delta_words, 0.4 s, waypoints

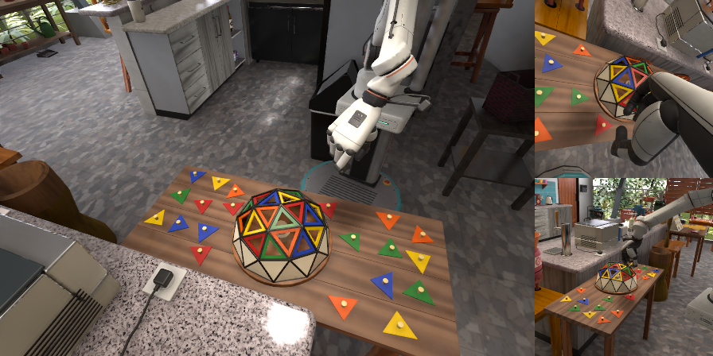R 235 554 617, 10 98 20, -77 20 -61, 13, tips 24 42 154, 24 91 157, 9 62 105, -14 57 94, -30 56 85. Base. Camera 789, -3 70 71, 100 4 0

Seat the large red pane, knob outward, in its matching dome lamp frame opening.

R left 20 down 30 away 10 tipaway 1 cw 17 tipleft 4t500500500i500500500m500500499r501500499l500500500 B500500500
